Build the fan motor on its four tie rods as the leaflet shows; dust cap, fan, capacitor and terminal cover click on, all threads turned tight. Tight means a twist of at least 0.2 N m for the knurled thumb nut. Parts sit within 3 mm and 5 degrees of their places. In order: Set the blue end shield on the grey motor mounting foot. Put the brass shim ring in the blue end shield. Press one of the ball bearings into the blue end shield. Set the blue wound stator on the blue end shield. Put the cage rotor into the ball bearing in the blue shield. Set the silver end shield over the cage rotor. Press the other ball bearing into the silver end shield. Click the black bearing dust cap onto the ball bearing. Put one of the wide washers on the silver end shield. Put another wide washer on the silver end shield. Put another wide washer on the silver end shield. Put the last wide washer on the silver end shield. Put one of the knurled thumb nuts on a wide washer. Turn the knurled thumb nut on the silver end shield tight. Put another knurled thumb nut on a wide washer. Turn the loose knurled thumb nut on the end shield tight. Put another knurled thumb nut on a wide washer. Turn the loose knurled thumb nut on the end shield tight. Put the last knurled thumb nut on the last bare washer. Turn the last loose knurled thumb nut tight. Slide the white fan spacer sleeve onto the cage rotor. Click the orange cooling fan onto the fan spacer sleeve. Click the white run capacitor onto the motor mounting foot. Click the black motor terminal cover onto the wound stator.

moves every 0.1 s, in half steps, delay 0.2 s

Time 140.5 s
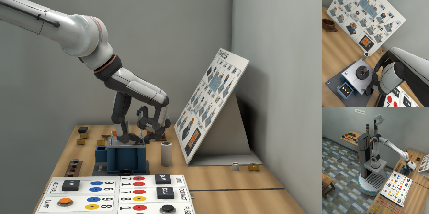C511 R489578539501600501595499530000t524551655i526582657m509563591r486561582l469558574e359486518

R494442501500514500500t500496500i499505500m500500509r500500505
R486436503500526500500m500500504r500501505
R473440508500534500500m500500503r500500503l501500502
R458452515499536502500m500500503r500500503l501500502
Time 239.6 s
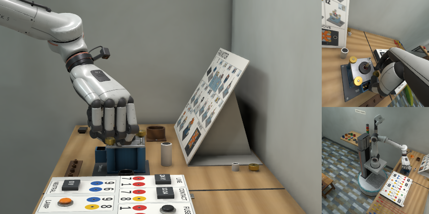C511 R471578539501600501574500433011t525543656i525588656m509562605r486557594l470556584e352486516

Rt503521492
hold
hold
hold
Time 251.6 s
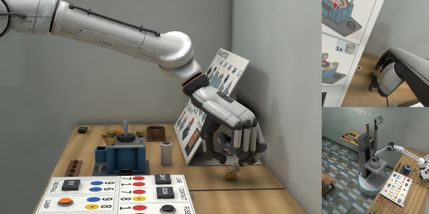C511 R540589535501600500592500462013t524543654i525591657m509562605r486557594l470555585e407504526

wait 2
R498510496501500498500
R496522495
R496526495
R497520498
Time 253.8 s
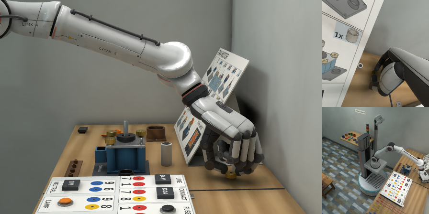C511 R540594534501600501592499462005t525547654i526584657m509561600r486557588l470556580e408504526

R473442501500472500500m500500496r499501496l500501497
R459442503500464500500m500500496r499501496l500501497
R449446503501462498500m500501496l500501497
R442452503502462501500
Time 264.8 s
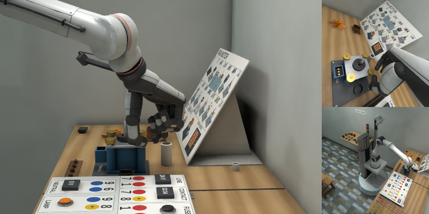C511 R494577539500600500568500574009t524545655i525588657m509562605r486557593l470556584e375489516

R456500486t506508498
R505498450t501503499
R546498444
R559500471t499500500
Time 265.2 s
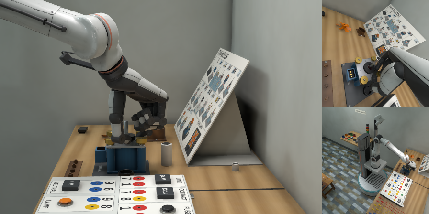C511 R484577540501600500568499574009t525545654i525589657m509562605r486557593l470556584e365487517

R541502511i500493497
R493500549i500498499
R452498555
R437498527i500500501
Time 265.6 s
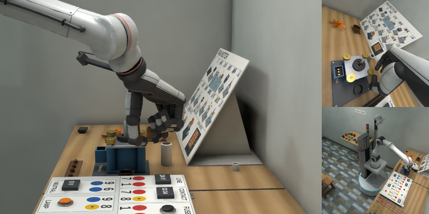C511 R494577539500600500568500574008t524545654i525588656m509562605r486557593l470556584e375489516

R454500490t508508498i500500501
R503498451i500500499
R546498444t500501500i500500499
R562500470t499499500i499498499
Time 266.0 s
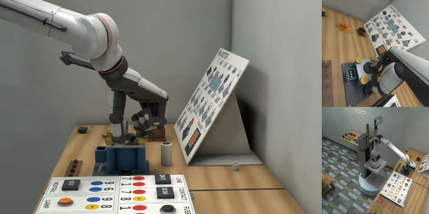C511 R484577541501600500568499574008t525546654i525589657m509562605r486557593l470556584e365487517

R547500506i500494498
R494500547
R451498556i500499500
R438498525t504503500
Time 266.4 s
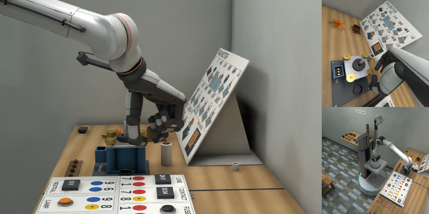C511 R493577538500600500568500574009t524545654i525589657m509562605r486557593l470556584e375489516

R455498491t508509498
R504498452t502504500
R544500443t500501500
R557502471t499499500
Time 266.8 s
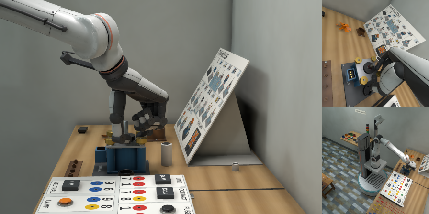C511 R484577542501600500568499574009t525545655i525589657m509562605r486557593l470556584e365487517

R543500505i501493498
R513498526i500498499
R491498523
R481498516
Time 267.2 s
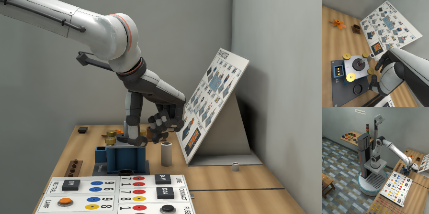C511 R494577538500600500568500574008t525545654i525588657m509562605r486557593l470556584e375489516

R483498515
R487498515t504504499
R488500514t505505499
R489500512t507507498
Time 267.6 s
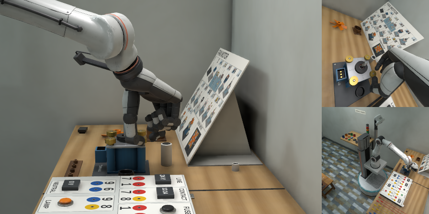C511 R492577540501600500568500574013t520541656i525588656m509562605r486557593l470556584e373488517

Rt508508498
Rt509510498
Rt509511497
Rt509512497
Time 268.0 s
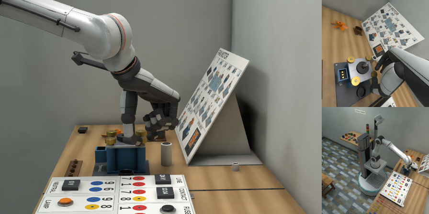C511 R491577541501600500567499574014t521540656i525588656m509562605r486557593l470556584e372488517

Rt509513496
Rt509514495
Rt509514495
Rt508515495
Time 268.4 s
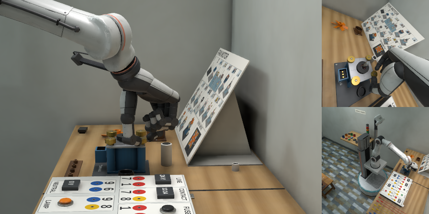C511 R490577541501600500567499574013t523540656i525588656m509562605r486557593l470556584e372488517

R498498513t508516494
Rt508517494
hold
Rt507518493
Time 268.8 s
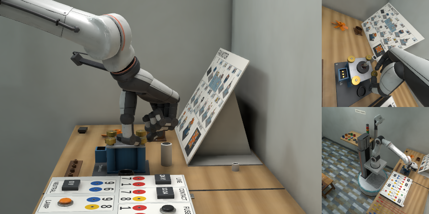C511 R490577540501600500567499574013t524541656i525588656m509562605r486557593l470556584e372488517

R499498516t507519493
R496498519
R495498521t507520492
hold
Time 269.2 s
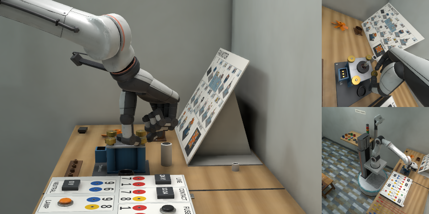C511 R490577540501600500567499574012t524541656i525588656m509562605r486557593l470556584e372488517

hold
hold
hold
Rt507521493
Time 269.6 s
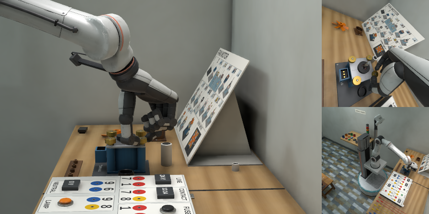C511 R490577541501600501567499574012t524542656i525588656m509562605r486557593l470556584e371488517

hold
hold
R497498515
R491498516t507521492
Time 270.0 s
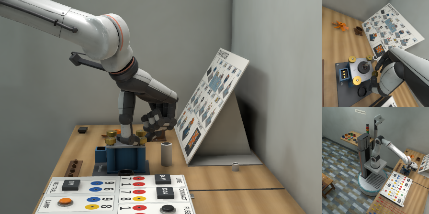C511 R490577541501600501567499574012t524542656i525588656m509562605r486557593l470556584e371488517

R485498521
R480494525
R488478511t501513495
R493464500499502502500t501507497
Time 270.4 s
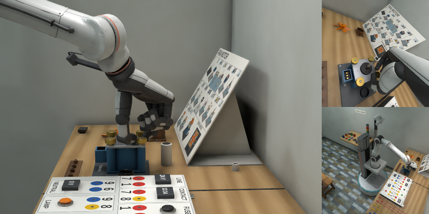C511 R487577543501600501567499574000t530553653i525588656m509562605r486557593l470556584e369487517

R494460498500512500500t501503497
R492470494500522500500t497491502
R487478491500530500500t495486504
R482484487500534500500t496488504
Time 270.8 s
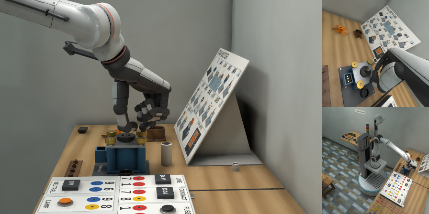C511 R486571543501600500572499570000t529559650i525588656m509562605r486557593l470556584e365487518

R478490487500536500500
R476494486500534500500
R475496483500534500500
R475498483497536501500
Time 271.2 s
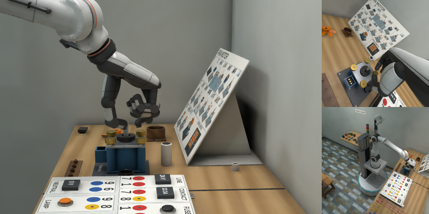C511 R482568541500600501587499549008t525546654i525588656m509562605r486557593l470556584e355486518

R474502485497536501500
R476502486499534502500
R477504484500534500500
R477506484498536499500
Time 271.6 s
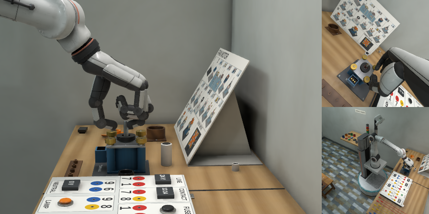C511 R476569537501600501597499524008t524545655i525588656m509562605r486557593l470556584e345487517

R478508487497536501500
R479510488499534502500
R484518489499534502500
R488522492499530502500
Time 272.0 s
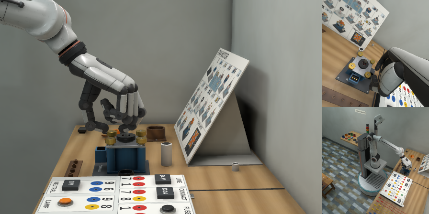C511 R472570534501600501600499497008t524545655i525588656m509562605r486557593l470556584e338488516

R495528497499520502500
R501530498
R507520500499502502500
R513506502
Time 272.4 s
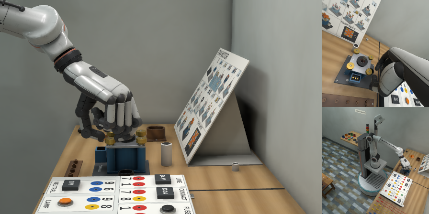C511 R470575533501600501598499479008t524545655i525588656m509562605r486557593l470556584e337488514

R512498511
R508500520
R505498521
R504498519
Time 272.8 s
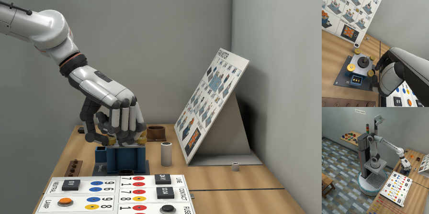C511 R472577534500600501598500479009t522545655i525588656m509562605r486557593l470556584e341488515

R504498519t508501500
R504500519t511502500
R503500517t513503500
R505498511498502499500t513507498
